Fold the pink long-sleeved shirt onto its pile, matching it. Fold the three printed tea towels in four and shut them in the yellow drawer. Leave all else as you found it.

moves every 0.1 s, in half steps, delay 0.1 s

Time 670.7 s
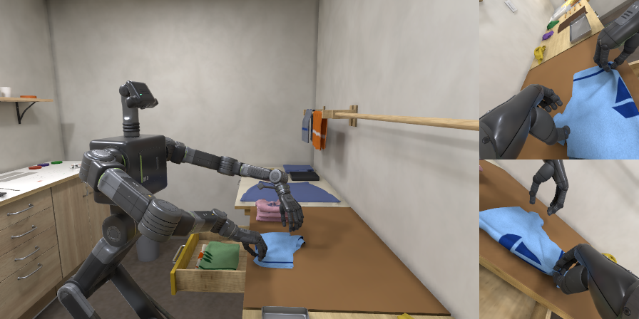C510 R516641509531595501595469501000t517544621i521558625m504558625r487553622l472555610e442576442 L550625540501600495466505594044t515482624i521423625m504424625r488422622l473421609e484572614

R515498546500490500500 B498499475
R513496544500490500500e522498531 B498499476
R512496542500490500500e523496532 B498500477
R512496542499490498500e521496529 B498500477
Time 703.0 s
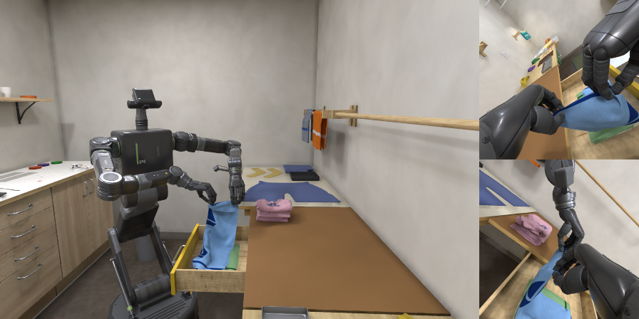C510 R462613592537593500593463499000t517544621i521558625m504558625r487553622l472555610e366576535 L491613591501598479494521598000t517454620i521439625m504442624r488445622l473442609e488561701

R497482497501496498500 L497480497
R497470495500494497500 L498470496498500499500
R498466493500494497500 L498466493
R497460492500492497500e497464485 L498458490
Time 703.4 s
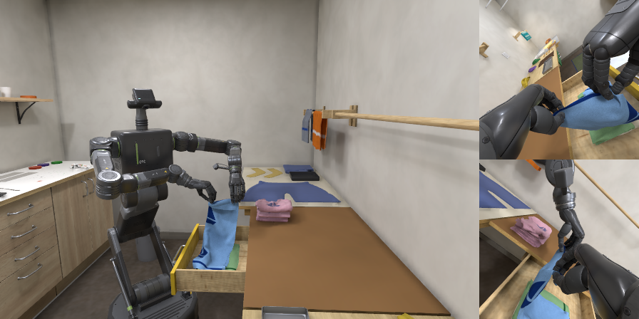C510 R462610592538592501592462501000t517544621i521558625m504558625r487553622l472555610e365574534 L491610590501598479494521598000t517454620i521439625m504442624r488445622l473442609e488561701

R496456489500490497500 L496452489498500499500
R496450486500490497500 L496446486497500500500
R496444483500488497500 L497442485497500500500
R497442482501488496500 L497440482496500499500
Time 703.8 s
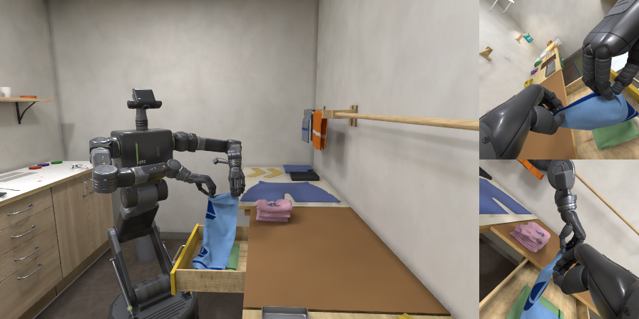C510 R462602589540592503592460507000t517544621i521558625m504558625r487553622l472555610e364567531 L491601588501597477494523597000t517454620i521439625m504442624r488445622l473442609e489559700

R497438476501488496500 L498438480
R497442476501486496500 L498440477497500500500
R498442472500486497500 L498438475497500500500e509484474
R498444469501484496500 L498440472496500499500
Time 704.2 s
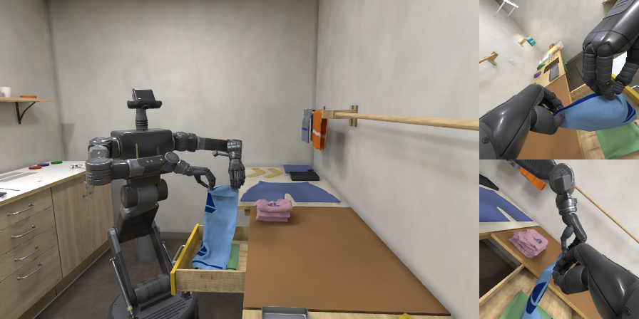C510 R462591585542591507589458515000t517544621i521558626m504558625r487553622l472555610e361558527 L492590584501597476494525597000t517454620i521439625m504442624r488445622l473442609e490558697

R496444468503484497500e473430485 L496440470496500499500
R495446466503484497500e475428489 L496442468496500499500
R496444465501486496500e477426493 L497442466
R496446465501484496500 L497444466496500499500
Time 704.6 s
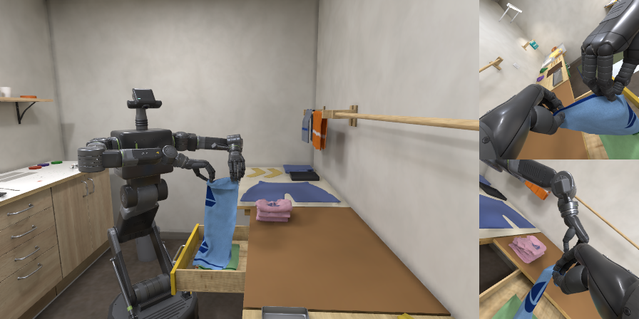C510 R462581579542590512587456523000t517544621i521558626m504558625r487553622l472555610e356546524 L491579578502596473494527596000t517454620i521439625m504442624r488445622l473442609e492555691

R497444463501484496500 L499442465
R496446462501486496500 L496444465496500499500
R496446462501488496500 L496442465496500499500
R497446463503486497500 L496444465496500499500
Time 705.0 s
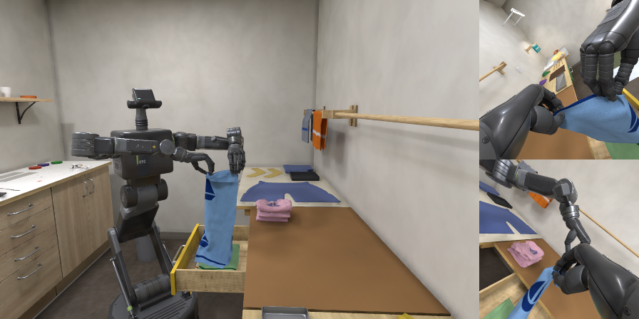C510 R463571572544588516583453531000t517544621i521559626m504558625r487553622l472555610e351532524 L492569571502596471494529596000t517454620i521439625m504442624r488445622l473442609e493553684

R496444465503484497500 L497444463
R494448464503484497500 L497444463497500500500
R494448464502484494500 L497444463496500499500
R494448464502486494500e500526497 L497444466
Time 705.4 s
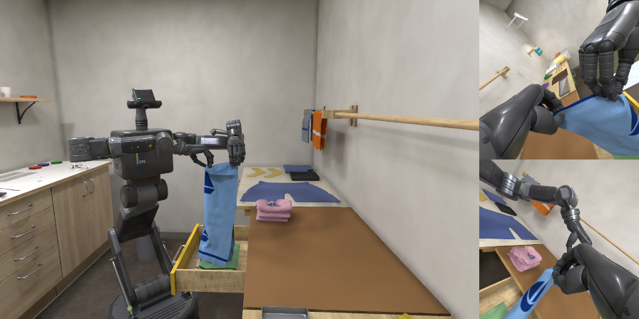C510 R463561565544587522578451538000t517544621i521559626m504558625r487553622l472555610e349536523 L492559564502595469494531595000t517454620i521439625m504442624r488445622l473442609e494550675

R494448464501486496500 L497446466496500499500
R496446462501486496500 L496444465
R497450463503484497500 L496446465496500499500
R497448463503486497500 L497444463496498499500
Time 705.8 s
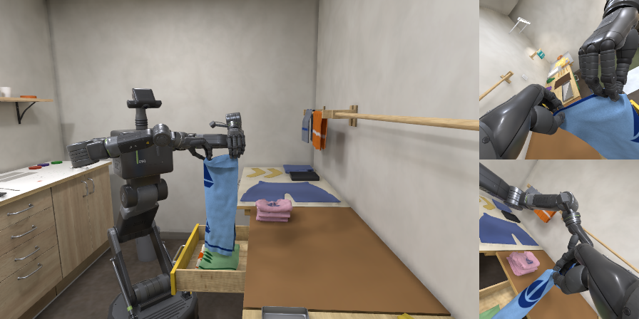C510 R462551558544586527573448545000t517544621i521559626m504558625r487553622l472555610e349540523 L492549557502594467495533594000t517454620i521439625m504442624r488445622l473442609e494546667

R496448465503488497500 L496446465496498499500
R496448465503488497500 L496444465
R496450468503488497500 L495448469497500500500e490470460
R498454469501488498500 L496450470496500499500e490468465
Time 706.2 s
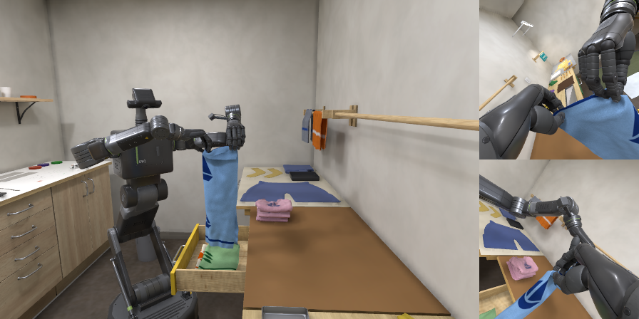C510 R462542551543584532568446550000t518544621i521559626m504558625r487553622l472555610e353541524 L491539550502594465494535593000t517454620i521439625m504442624r488445622l473442609e493541659

R498458472501490498500e522480511 L497456473
R497464476501492498500 L497462476
R496466480500494497500 L496464480497500500500
R496474483500494497500 L497472485
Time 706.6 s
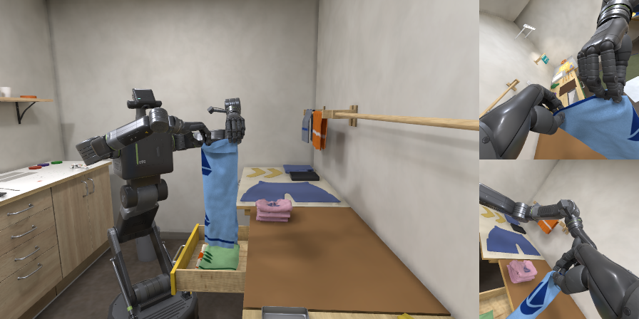C510 R462534546542583536564445553000t518545621i521559626m504558625r487553622l472555610e358537526 L491531545503593464494537593000t517454620i521439625m504442624r488445622l473442609e490535653

R496478486 L498478487
R498486493 L498486493
hold
hold
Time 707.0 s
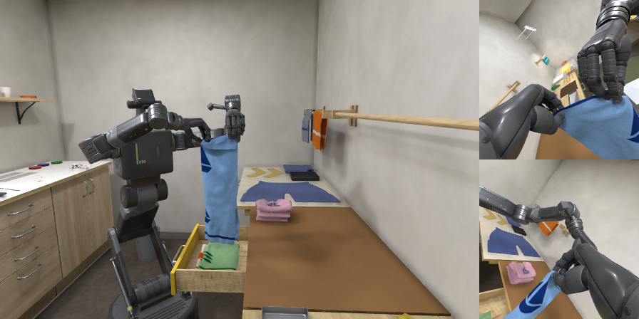C510 R462531544542583537562444555000t518545621i521559626m504558625r487553622l472555610e360535527 L491528542502593463494537593000t517454620i521439625m504442624r488445622l473442609e489533649

hold
hold
hold
hold
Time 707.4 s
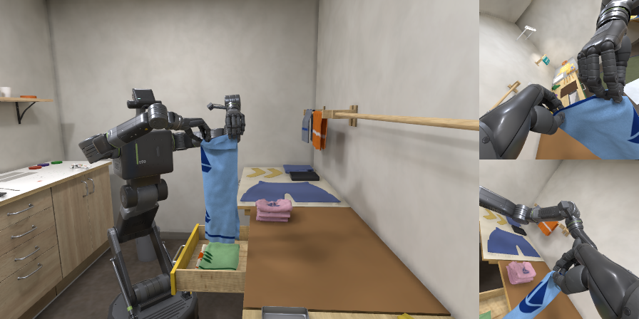C510 R462531544542583537562444555000t518545621i521559626m504558625r487553622l472555610e360535527 L491528542502593463494537593000t517454620i521439625m504442624r488445622l473442609e489533649

L497498503
hold
hold
hold
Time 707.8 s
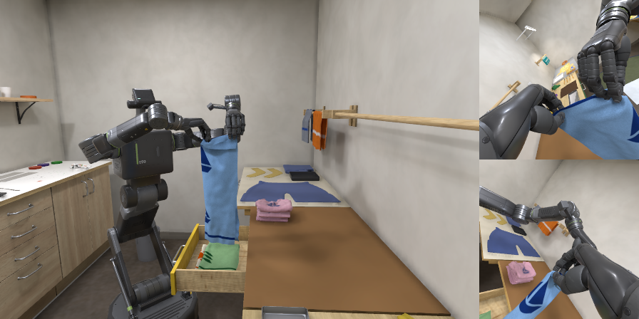C510 R462531544542583537562444555000t518545621i521559626m504558625r487553622l472555610e360535527 L491528543502593463494537593000t517454620i521439625m504442624r488445622l473442609e489533649

hold
hold
hold
hold
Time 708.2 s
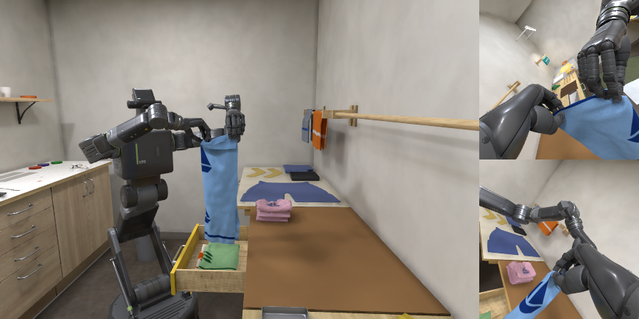C510 R462531544542583537562444555000t518545621i521559626m504558625r487553622l472555610e360535527 L491528543502593463494537593000t517454620i521439625m504442624r488445622l473442609e489533649

R496498502500498500500
hold
hold
hold
